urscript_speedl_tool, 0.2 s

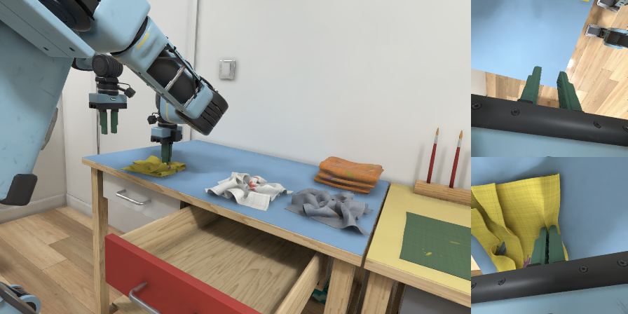R -215 262 943, 0 100 1, 40 0 91, 2. L -415 174 956, 1 100 1, -50 1 -87, 26. Base. Camera 1058, 2 23 97, 100 -9 0

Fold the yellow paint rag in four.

speedl(in_tool([0.000, 0.000, 0.000, 0.00, -0.02, 0.00]), a=5) # right
rq_move(255) # right
speedl(in_tool([0.000, 0.000, 0.000, 0.00, 0.00, 0.00]), a=5) # left
rq_move(195) # left
set_base([0.000, 0.000, 0.00])
